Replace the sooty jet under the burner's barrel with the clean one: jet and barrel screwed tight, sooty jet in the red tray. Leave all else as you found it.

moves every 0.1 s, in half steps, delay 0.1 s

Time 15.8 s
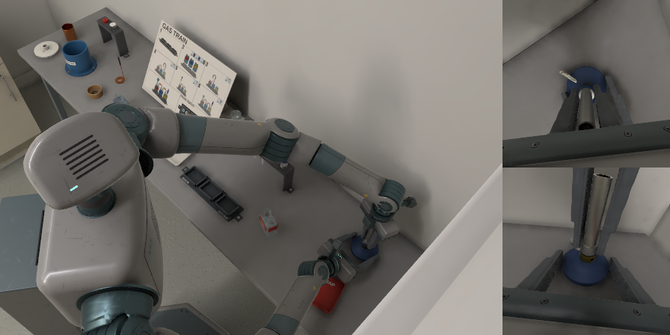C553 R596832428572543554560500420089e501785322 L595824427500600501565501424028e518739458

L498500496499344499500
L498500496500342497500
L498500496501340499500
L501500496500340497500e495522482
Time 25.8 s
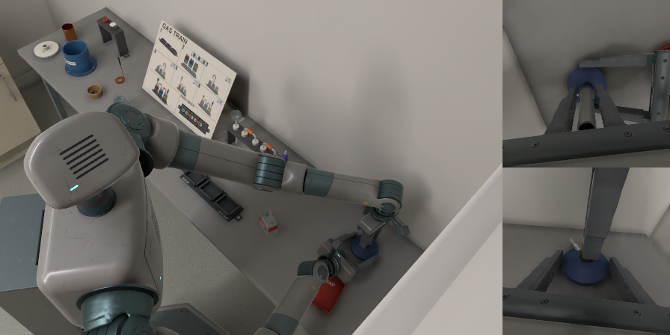C553 R596832428573542554560500420089e500785322 L596824427500600501412500452037e512755445

L497498500499638501500
L497496500499648501500
L497496500500652500500e512478516
L496498499500652500500
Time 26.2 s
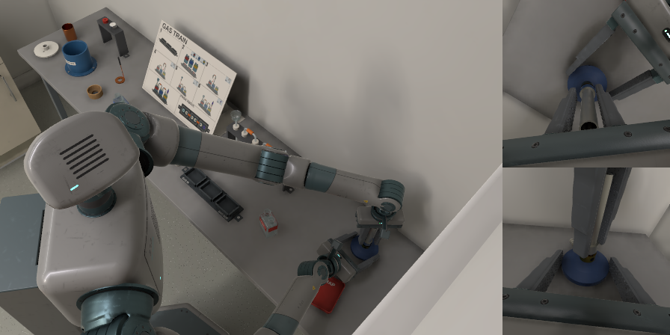C553 R596832428573542554560500420089e500785322 L596824427500600501402500521037e513752449

L499496499500652500500
L499496499500652500500
L499498499499652501500
L497498500499652501500
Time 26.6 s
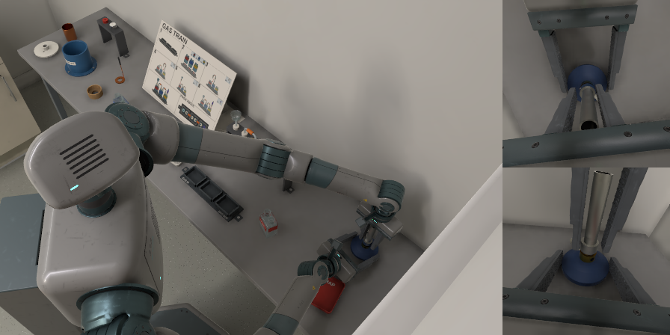C553 R596832428573542554560500420089e500785322 L596824427500600501460499592037e514749452

L497498500499652501500
L496496499500652500500e510482507
L496496499500652500500
L496498499500652500500
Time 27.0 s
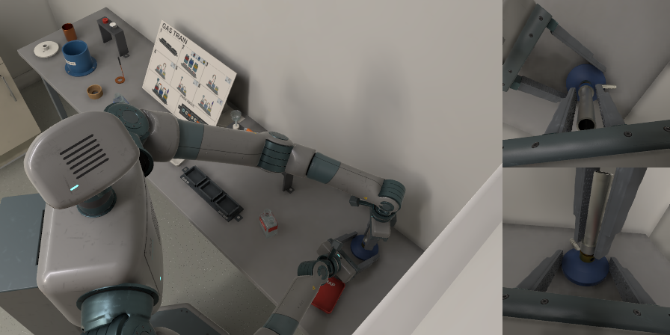C553 R596832428573542554560500420089e500785322 L595824427500600501543499590037e516746455

L499498499499652501500
L499496499499654501500
L499496499499654501500
L496496499500654500500
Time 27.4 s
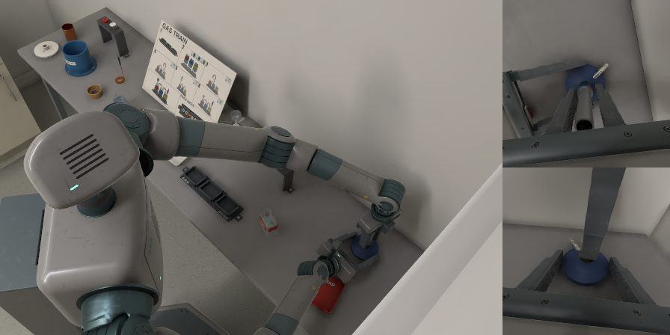C553 R596832428573542554560500420089e500785322 L595824427500600500593500537037e517742457

L499496499500652500500e508486500
L497498500500652500500
L497498500500652500500
L499496499500652500500
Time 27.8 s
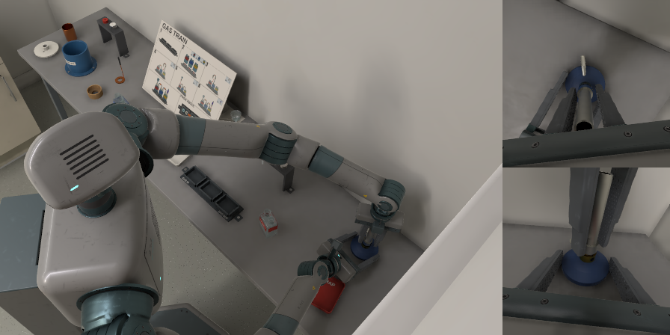C553 R596832428573542554560500420089e500785322 L596824427500600500584500445037e518740459

L497496497500652500500
L497498497501638501500
L497498497501614501500
L499498499500580500463
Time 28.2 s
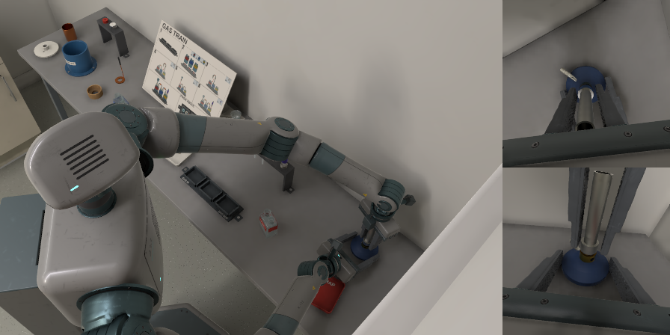C553 R596832428573542554560500420089e500785322 L596824427500600501531500405037e519737459

hold
L497498500500520500500
hold
L497498497500478500500
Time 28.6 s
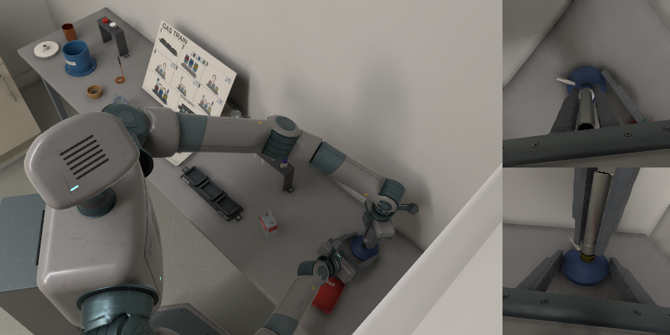C553 R596832428573542554560500420089e500785322 L596824427500600500513500401028e519736460

L497498497500430500500e499512486
L497498497500388500500
L497498497500364500500
L497498497500354500500
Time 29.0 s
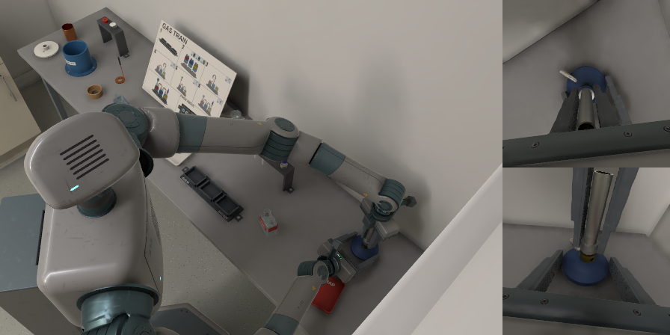C553 R596832428573542554560500420089e500785322 L595824427500600501557500418028e518738459

L498498496500350500500
L498498496500346500500
L500498494500344500500e495518479
L500498494500342497500
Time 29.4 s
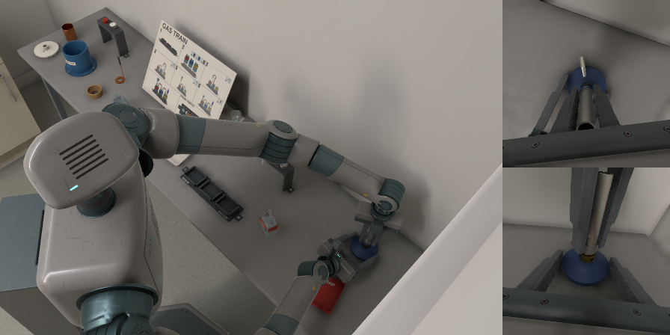C553 R596832428573542554560500420089e500785322 L595824427499600500599501488028e518740458

L501498496500342497500
L501498496500340497500
L501498496500340497500
L503498497500340497500e495522479
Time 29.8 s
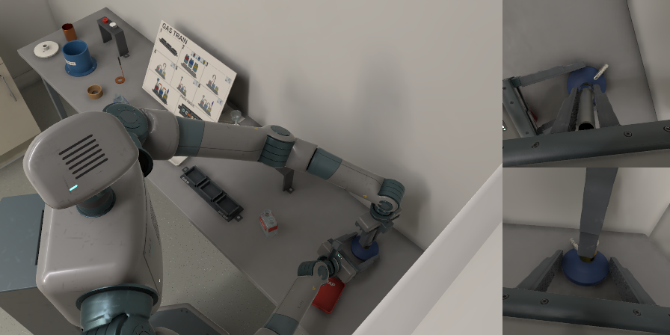C553 R596832427573542554560500420089e500785322 L595824427499600500565500576028e516743457

L504498496500340497500
L503498497501340499500
L504498498501340499500
L504498498501340499500
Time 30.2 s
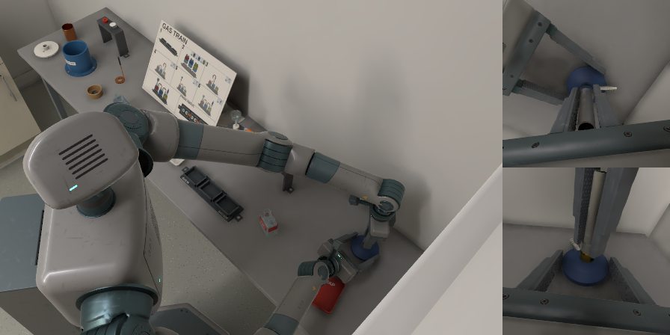C553 R597832427573542554560500420089e500785322 L595823426499600500482500598028e515747454

L503498500503340497500e495522473
L504498501503340497500
L503498503503340497500
L503498503501340499500
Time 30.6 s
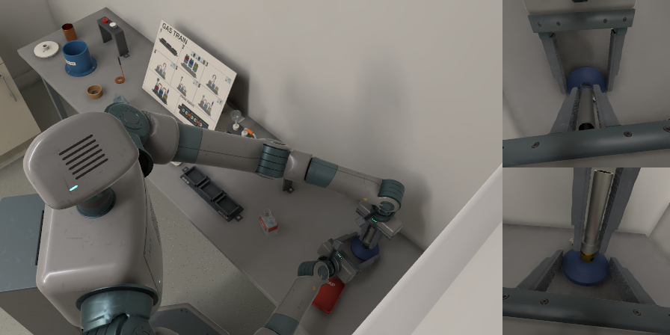C553 R597832428573542554560500420089e500785322 L595823426499600500419500558028e514751451

L502498504501340499500
L500498503503340500500e497518465
L500498503503340500500
L500498503503354500500
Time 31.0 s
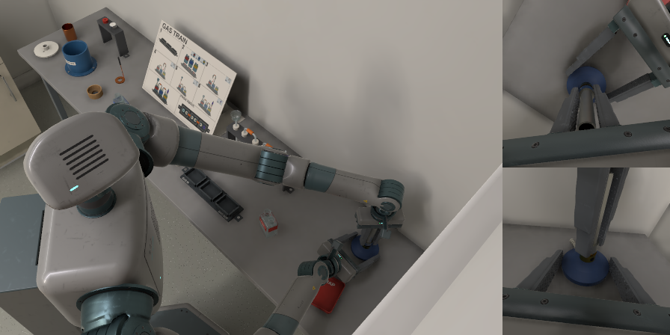C553 R596832428573542554560500420089e500785322 L596823426500600500407500464028e513754447

L497498503501398499500
hold
L497498503500478500500
hold
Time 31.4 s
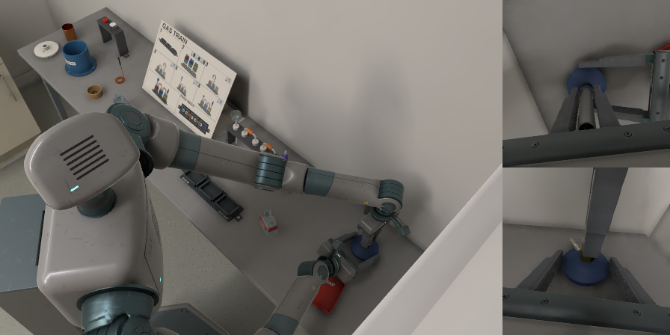C553 R596832428573542554560500420089e500785322 L596823426500600500424500435028e512756445

hold
L499498501500500500510
L499498501500500500509
hold
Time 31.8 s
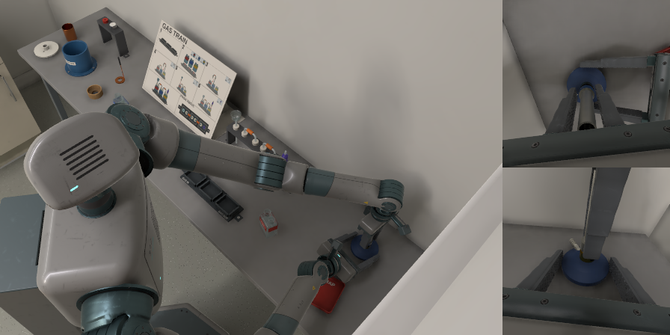C553 R596832428573542554560500420089e500785322 L596823427500600500425500434037e512756445

hold
L497496497501502499500
L497496497501534499500
L496498499500580500500
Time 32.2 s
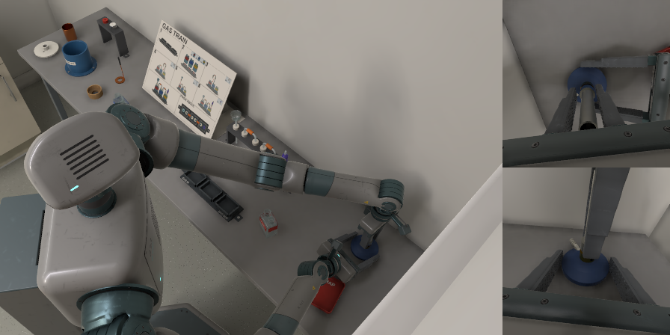C553 R596832428573542554560500420089e500785322 L596823427500600500422500437037e512756445

L497498500500620500500
L497498500500642500500
L497496500500648500500e512476516
L496496499500652500500
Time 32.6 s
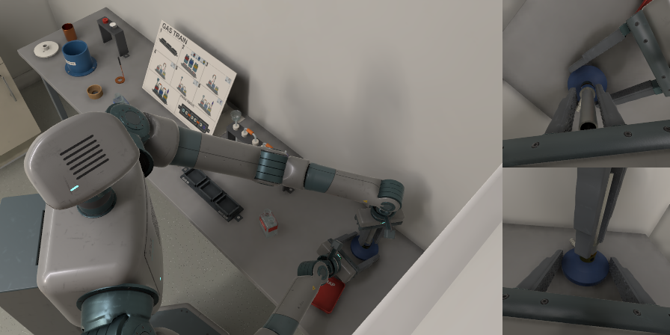C553 R596832428573542554560500420089e500785322 L596823427500600500400500504037e513753449

L497496500500652500500
L499498499500652500500
L499498499499652501500
L497498500499652501500
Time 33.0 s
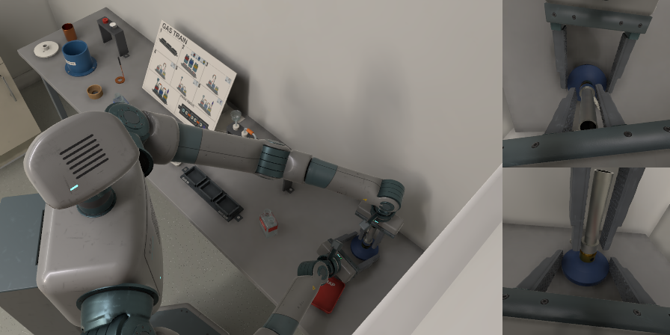C553 R596832428573542554560500420089e500785322 L596823427500600500445500584037e514749452

L497496500500652500500e512478511
L497498497500652500500
L497496497500654500500
L499496499500654500500
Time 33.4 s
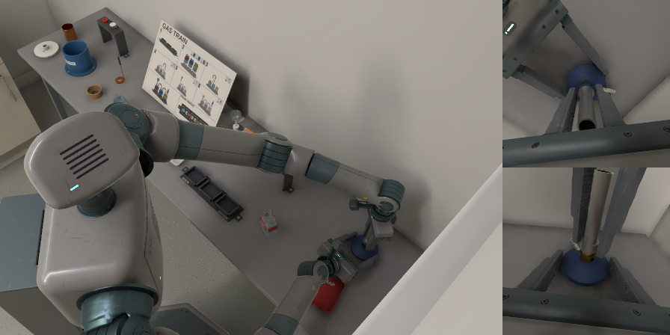C553 R596832428573542554560500420089e500785322 L596823427500600501517499599037e516746455

L497498500500652500500
L497498500500652500500e511482502
L499498499499652501500
L497498497500652503500
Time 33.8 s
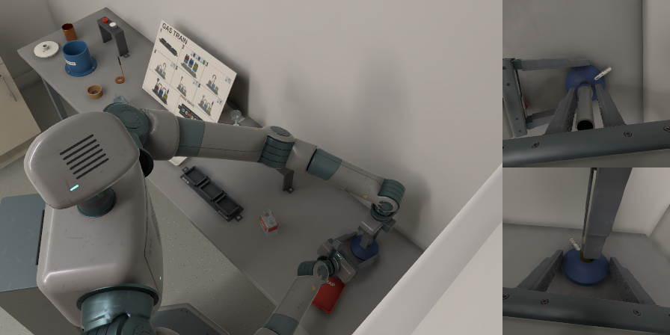C553 R596832428573542554560500420089e500785322 L596824427500600500590500543037e517743457

L499496499500652500500
L499496499500652500500
L497496500500654500500
L497496500500654500500e508488497
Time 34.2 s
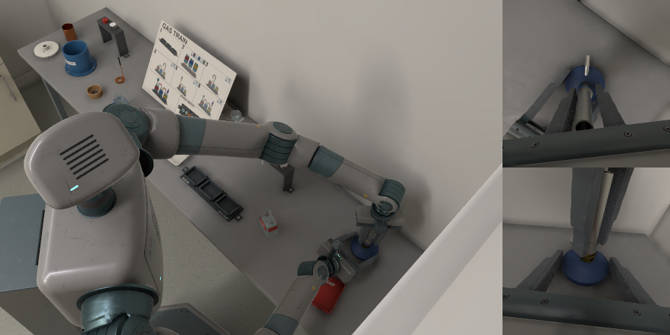C553 R596832428573542554560500420089e500785322 L596823427500600500592500460037e518739458

L497496500500652500500
L496498499501652501500
L497498497501634501500
L497498497501608501463
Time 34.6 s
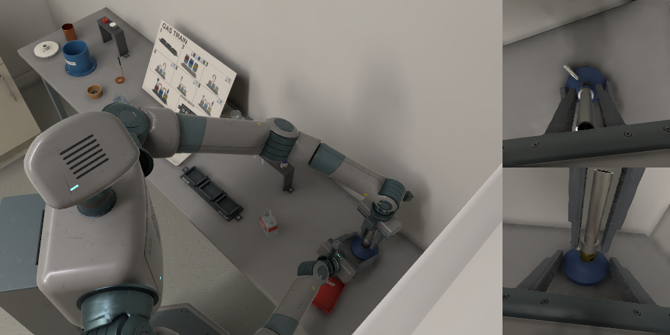C553 R596832428573542554560500420089e500785322 L595823427500600501542500409037e518737459

L499498499500572500500
hold
hold
hold
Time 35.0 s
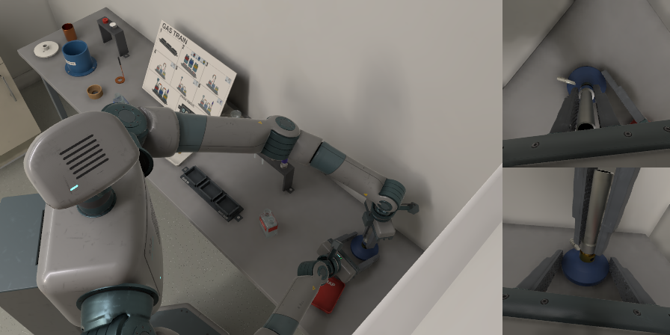C553 R596832428573542554560500420089e500785322 L596823427500600501513501401028e519736459

L497498497500468500500
L497498497500422500500
L497496497500382500500
L497496497499360499500
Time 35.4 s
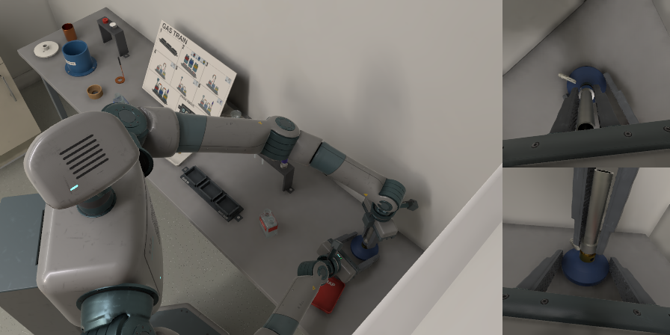C553 R596832428573542554560500420089e500785322 L595823427500600501552501415028e519737459

L497496497499352499500e497522486
L498496496499350499500
L498496496499348499500
L500496494500346497500
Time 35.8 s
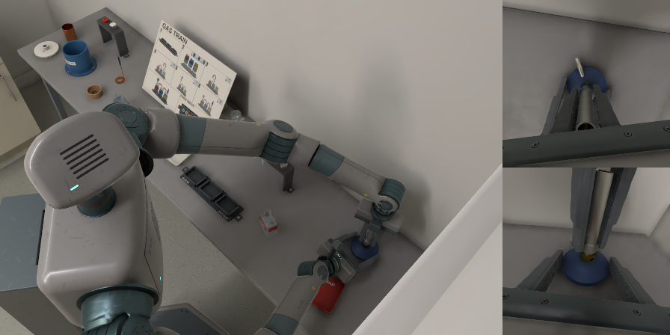C553 R596832428573542554560500420089e500785322 L595823427499600501596501471028e518740458

L500496494500344497500
L501496496500342497500
L501496496500342497500
L503496497500342497500e496520480
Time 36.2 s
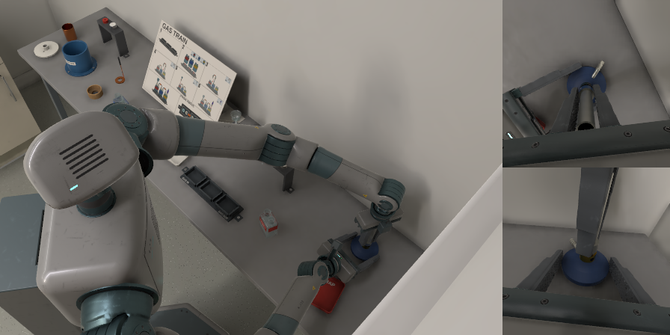C553 R596832427573542554560500420089e500785322 L595823427499600500577501564028e517743457

L503496497500342497500
L503496497501340499500
L503498497501340499500
L504498498501340499500
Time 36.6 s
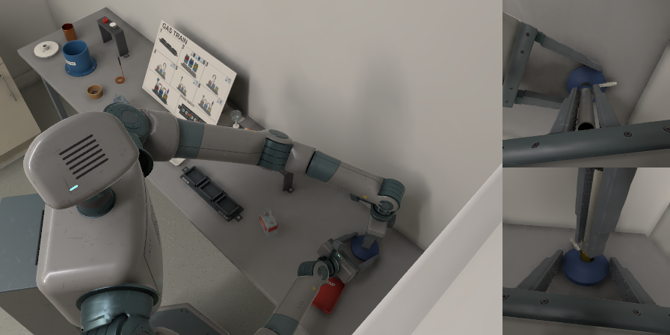C553 R597832427573542554560500420089e500785322 L595823427499600500510500599028e515746455

L504498498503342497500e495522473
L503498500503342497500
L504498501503342497500
L503498503503340497500
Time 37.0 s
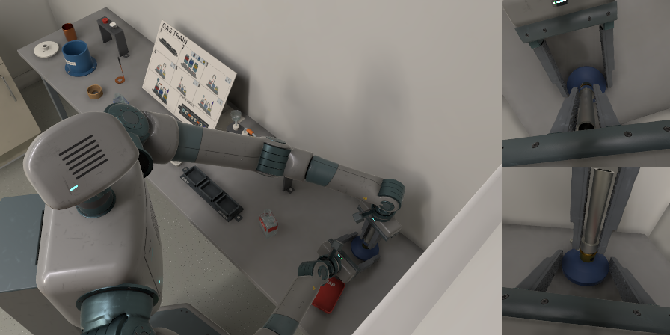C553 R597832427573542554560500420089e500785322 L595823426499600500430500571028e514750452

L503496503501340499500
L502496504501340499500
L500496503503342500500e497516465
L500498503503342500500
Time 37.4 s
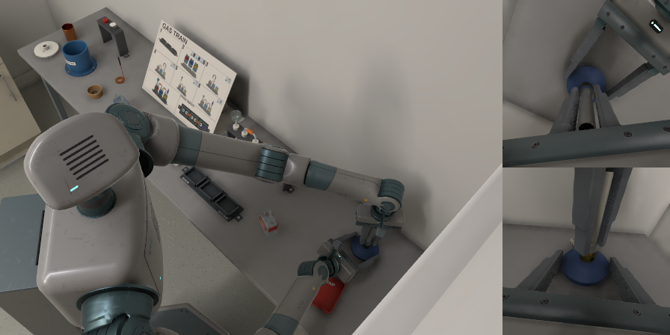C553 R596832428573542554560500420089e500785322 L595823426500600500402500480028e513753449

L500496503503364500500
L499498501501410499500
L497498503500454500500
hold
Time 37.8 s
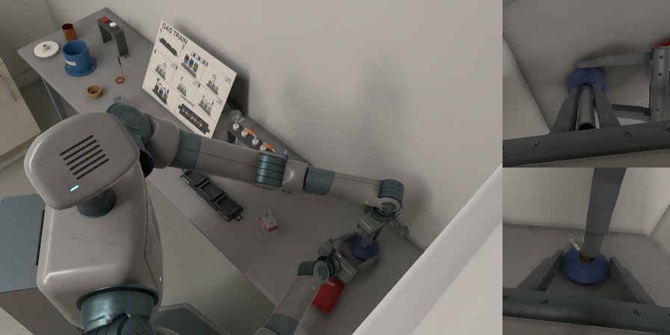C553 R596832428573542554560500420089e500785322 L596823426500600500423500436028e512756445

hold
hold
L499498501500500500510
L499498501500500500509
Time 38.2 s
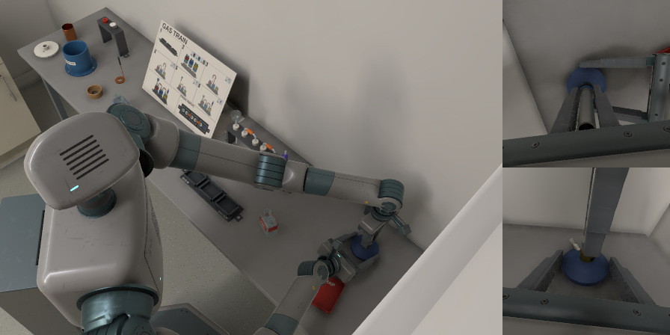C553 R596832428573542554560500420089e500785322 L596823427500600500425500434038e512756445

hold
hold
L497496497500506500500
L496496499500544500500
L496496499500590500500
